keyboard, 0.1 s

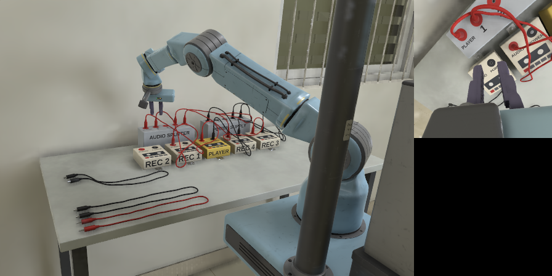R -181 348 1250, 0 95 32, 100 0 0, 20. Base. Camera 519, 2 33 94, 100 -5 0

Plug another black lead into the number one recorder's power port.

> a1 f1 s15 k5 e4
